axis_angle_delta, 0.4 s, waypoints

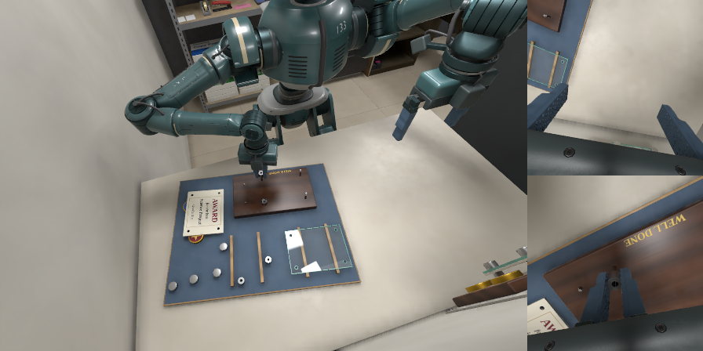R 299 -243 66, 0 0 -100, 38 93 0, 15. L 483 81 325, 0 0 -100, 0 100 0, 110. Base. Camera 756 -308 685, -58 9 -81, 26 96 -8

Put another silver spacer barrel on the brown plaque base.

right position: 0.0 0.0 -0.6; rotation: -0.13 -0.93 -0.34 0.1; gripper: 0.0
base: 0.0 0.0 0.0
